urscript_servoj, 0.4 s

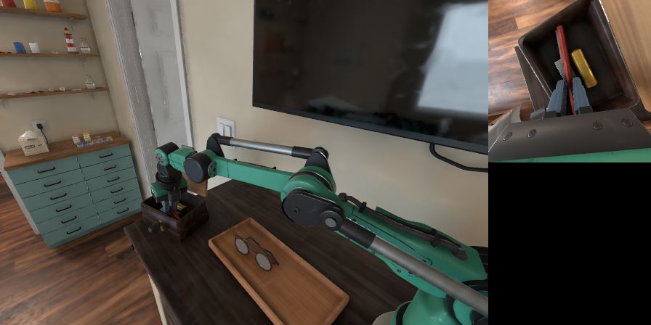R joints -13 76 94 -5 74 -164, 533 111 67, 29 -1 -96, -4 -100 0, 10. Camera 68 278 418, 66 -61 -44, -68 -73 0
servoj([-0.2329, 1.3275, 1.6432, -0.0854, 1.2832, -2.8551])
rq_move(220)

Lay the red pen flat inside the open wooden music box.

servoj([-0.2324, 1.3290, 1.6612, -0.0825, 1.2816, -2.8631])
rq_move(187)
